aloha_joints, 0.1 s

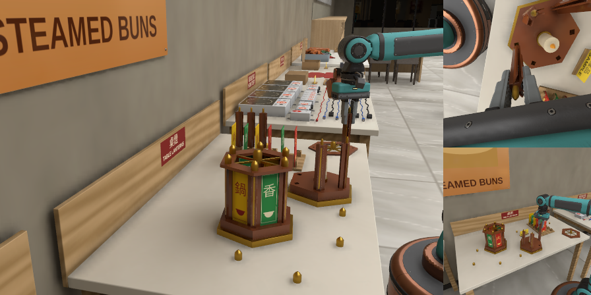R joints -21 -13 108 0 85 77, 489 166 247, 0 0 -100, 83 56 0, 17. Camera 417 1602 580, 32 -90 -29, -94 -33 0
[-0.368, -0.233, 1.881, 0.003, 1.491, 1.346, 0.15]

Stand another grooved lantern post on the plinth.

[-0.365, -0.232, 1.904, 0.003, 1.468, 1.352, 0.00]
